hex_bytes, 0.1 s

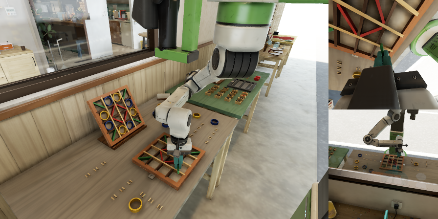R 68 585 536, 1 100 -7, 100 -1 1, 6. Base. Camera 650, 1 51 86, 100 -2 0

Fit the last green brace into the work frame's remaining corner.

7C37D583F7FB7FE776FFF800800800
